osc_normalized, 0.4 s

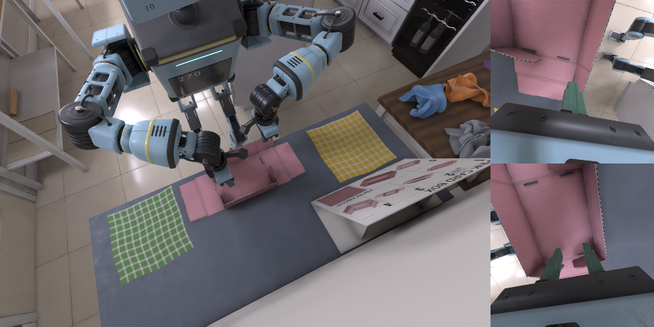R 547 -66 101, 7 14 -99, 100 0 7, 39. L 455 118 103, 0 1 -100, -100 0 0, 0. Base. Camera 870 -93 819, -44 13 -89, 39 92 -6

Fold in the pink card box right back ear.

[-0.362, 0.009, -0.003, 0.006, -0.193, -0.003, 0.23, -0.277, 0.009, -0.043, 0.000, 0.000, 0.000, 1.00, 0.000, 0.000, 0.000]
